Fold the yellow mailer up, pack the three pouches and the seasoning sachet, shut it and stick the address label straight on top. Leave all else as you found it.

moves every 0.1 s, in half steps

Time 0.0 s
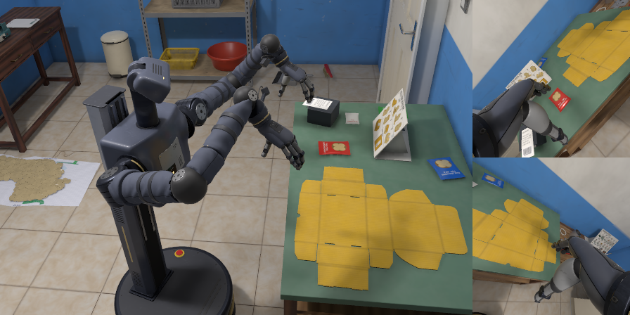C537 R526718535500600500591500459096t515488623i521606624m504606625r487607622l472604602e462695480 L545729646500600500409500541096t515512623i521394624m504394625r487393622l472396602e486738697

hold
R500498500 L500498500
R500490500e500490500 L500490500e500490500
R498480500e500480500 L500480500e500482500
R498472500e500472500 L498472500e500474500
R498466500e500466500 L498466500e500466500
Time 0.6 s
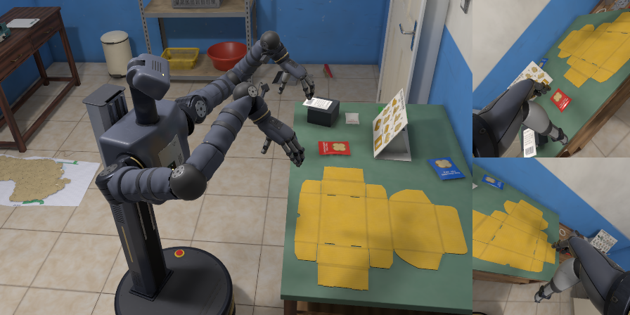C537 R526714535500600500591500459096t515488623i521606624m504606625r487607622l472604602e462692480 L545725646500600500409500541096t515512623i521394624m504394625r487393622l472396602e486734697

R500458500e500460500 L500458498e500456502
R500450500e500454502 L500450500e498446502
R500448500e500452502 L500448500e498446502
R498452500e500454502 L498452500e500452500
R500458500e500458500 L498456500e500458500
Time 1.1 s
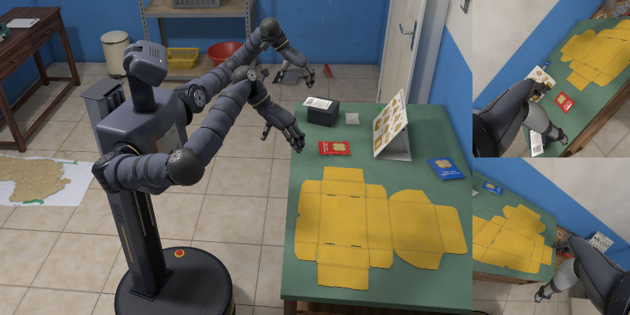C537 R525701535500600500591500459096t515488623i521606624m504606625r487607622l472604602e462679480 L545712645500600500409500541096t515512623i521394624m504394625r487393622l472396602e485720697

R500460500e500458500 L500458500e500458500
R500458500e500458500 L500458500e500458500
R500460500e500460500 L500460500e500462500
R500458500e500460500 L500458500e500460500
R498460500e500460500 L500460500e500460500
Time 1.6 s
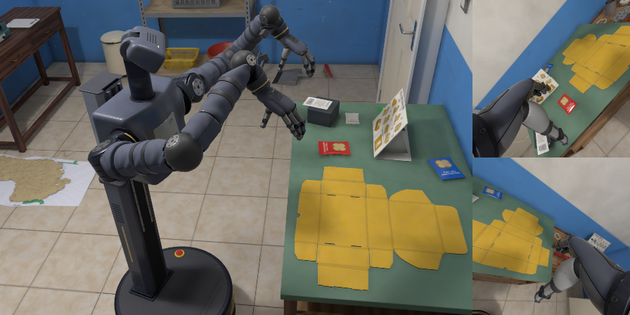C537 R526690535500600500591500459096t515488623i521606624m504606625r487607622l472604602e462668481 L545701646500600500409500541096t515512623i521394624m504394625r487393622l472396602e485709697

R498460500e500460498 L500462500e500462500
R500460498e500458498 L500460500e500460500
R500456498e500456500 L500456500e500458500
R500456500e500456500 L498454500e500456500
R500454500e500456500 L498456500e500456500
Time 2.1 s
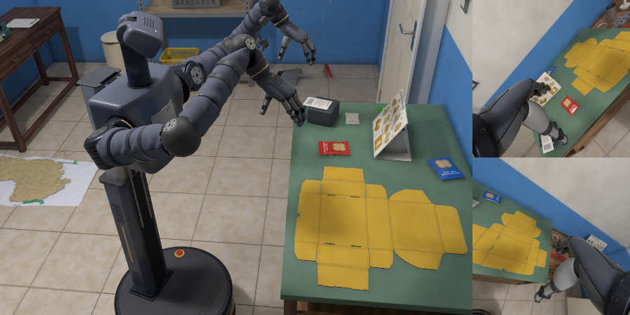C537 R526678535500600500591500459096t515488623i521606624m504606625r487607622l472604602e462657480 L545689646500600500409500541096t515512623i521394624m504394625r487393622l472396602e485698697

R500456500e500456500 L500456500e500456500
R498458500e500458500 L500458498e502458498
R498460500e500458500 L500458498e500460500
R500458500e500458500 L500458500e500458500
R500456500e500458500 L500456500e500456500
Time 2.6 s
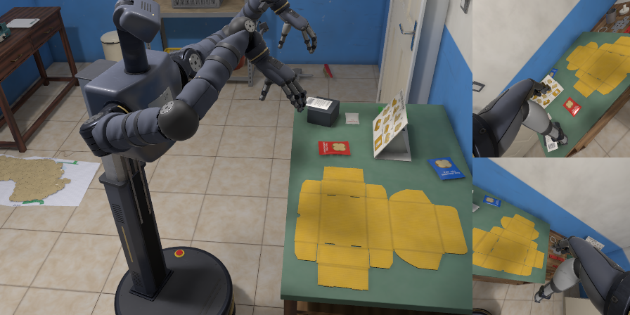C537 R526667535500600500591500459096t515488623i521606624m504606625r487607622l472604602e462645480 L545678645500600500409500541096t515512623i521394624m504394625r487393622l472396602e485686697

R500458500e500458500 L498458500e500458500
R500458500e500458500 L498458500e500460500
R498458500e500458500 L500458500e500460500
R498460500e500460500 L500460500e502462498
R500466500e500464498 L500466500e502468498
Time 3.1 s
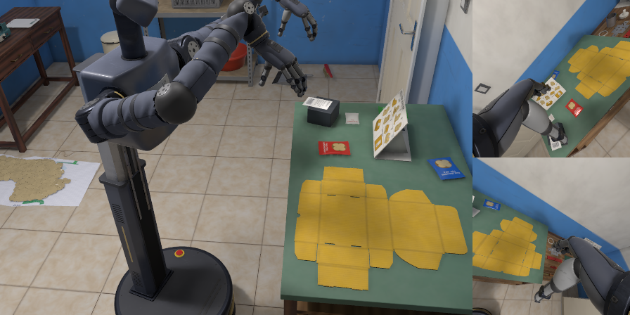C537 R525655535500600500591500459096t515488623i521606624m504606625r487607622l472604602e462633480 L545666646500600500409500541096t515512623i521394624m504394625r487393622l472396602e485675697

R500474500e501468496 L500474500e503478496
R500484498e501478496 L500482500e503486496
R500492498
hold
hold
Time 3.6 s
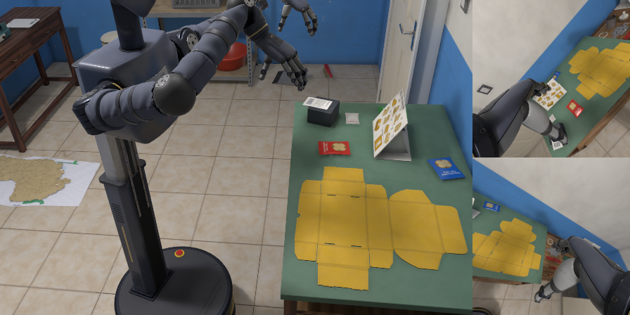C537 R526652535500600500591500459096t515488623i521606624m504606625r487607622l472604602e462629480 L545663646500600500409500541096t515512623i521394624m504394625r487393622l472396602e486672696

hold
hold
hold
L503506496500498500500
L508522491502496502500
R500500500 L513542484501494504500e508518491
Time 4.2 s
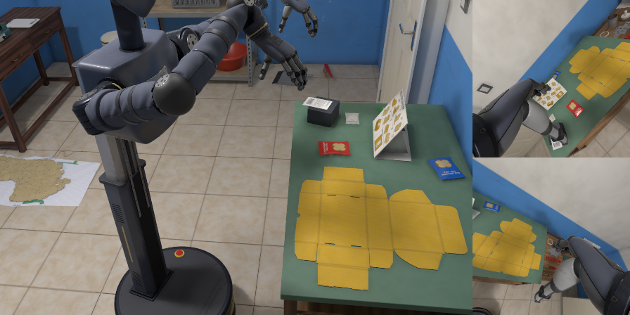C537 R526651535500600500591500459096t515488623i521606624m504606625r487607622l472604602e462629480 L546665645499600500408499539096t515512623i521394624m504394625r487393622l472396602e486672696

L517558475501492506500e510530490
L521572466503490507500e515536485
L522586455505490507500e519542479
L516594442503492505500e517548477
L510600431504494503500e520550472
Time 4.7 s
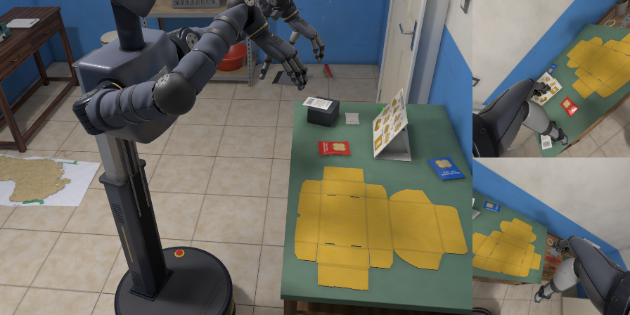C537 R526651535500600500591500459096t515488623i521606624m504606625r487607622l472604602e462629480 L551686634493600502405493532096t515512623i521394624m504394625r487393622l472396602e490682692

L503600419504496501500e524552464
L494594409e522552464
L485588405500502498500e521548459
L478580401499506496500e521546459
L469568402497508493500e519540459
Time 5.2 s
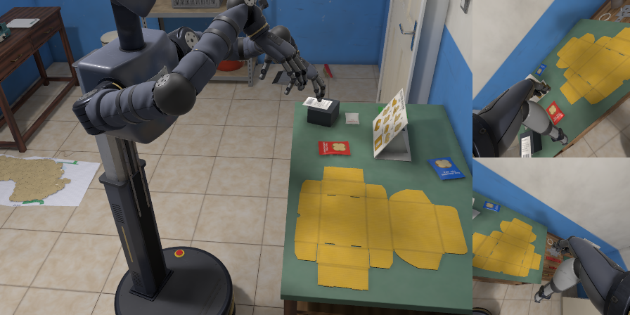C537 R526651535500600500591500459096t515488623i521606624m504606625r487607622l472604602e462629480 L549711610494600505405492532096t515512623i521394624m504394625r487393622l472396602e496696681

L464556409497510493500e516536461
L462544418495510495500e514528464
L466534430493508494500e510524469
L471524445495508495500e509518477
L477514463496506497500e507510485
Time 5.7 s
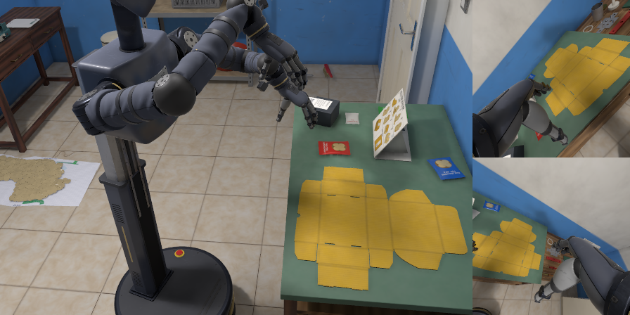C537 R526651535500600500591500459096t515488623i521606624m504606625r487607622l472604602e462629480 L540722589499600501408499539096t515512623i521394624m504394625r487393622l472396602e500703672

L486506479
L495502493498500500500
hold
L500500502
hold
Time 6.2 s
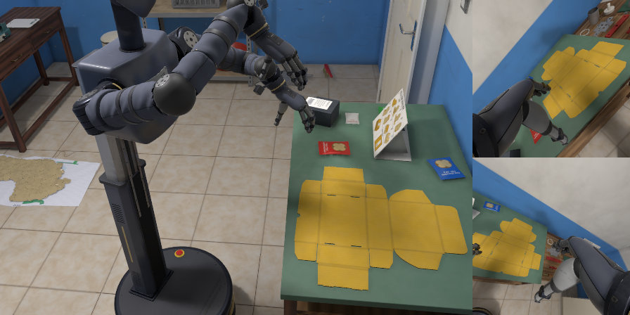C537 R526651535500600500591500459096t515488623i521606624m504606625r487607622l472604602e462629480 L538723586500600500409500540096t515512623i521394624m504394625r487393622l472396602e501704671

hold
R500502502502500500500
R500506508506498499500
R501510516514498501500
R499514524522498503500e500510492
R497518532528498502500e499514487
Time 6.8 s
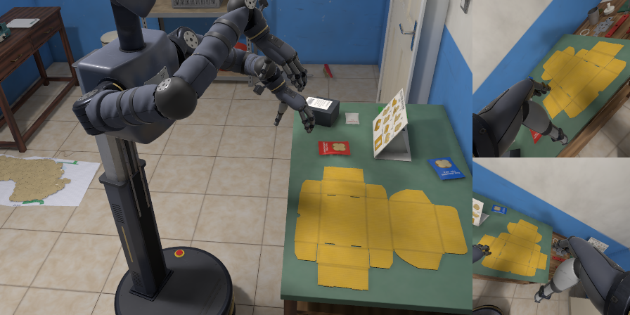C537 R526653539499600510592505461096t515488623i521606624m504606625r487607622l472604602e463631479 L538723586500600500409500540096t515512623i521394624m504394625r487393622l472396602e501704671

R496522540534498503500e501524484
R492522547542498505500e502530482
R489518555551498509500e500536480
R483514562559500512500e500540480
R480506565564504515500e497542477
